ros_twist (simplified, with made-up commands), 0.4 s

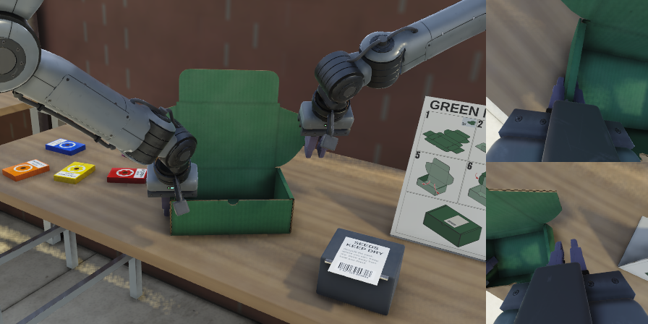R 330 -122 154, 51 -6 -86, -10 -99 2, 16. L 351 171 25, 47 -5 -88, -10 -100 0, 14. Base. Camera -575 251 525, 90 -22 -39, -22 -98 5

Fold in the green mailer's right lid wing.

right_twist: {linear: {x: 0.186, y: -0.079, z: 0.032}, angular: {x: 0.04, y: 0.00, z: 0.01}}
right_gripper: {position: 0.000}
left_twist: {linear: {x: 0.000, y: 0.000, z: 0.000}, angular: {x: 0.00, y: 0.00, z: 0.00}}
left_gripper: {position: 0.011}
cmd_vel: {linear: {x: 0.000, y: 0.000}, angular: {z: 0.000}}
